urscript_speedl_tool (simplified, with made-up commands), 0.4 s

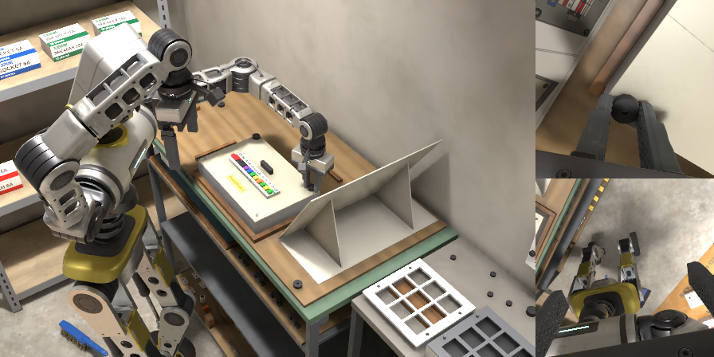R -185 748 970, 0 100 0, -19 0 -98, 110. L 95 1188 1335, 0 100 0, -82 0 57, 24. Base. Camera 1281, -2 66 76, 100 3 0

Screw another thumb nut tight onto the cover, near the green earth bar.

right: speedl(in_tool([0.000, 0.000, 0.000, 0.00, 0.00, 0.00]), a=5)
right: rq_move(0)
left: speedl(in_tool([0.000, 0.000, 0.000, -0.01, 0.01, 1.74]), a=5)
left: rq_move(214)
set_base([0.000, 0.000, 0.000])
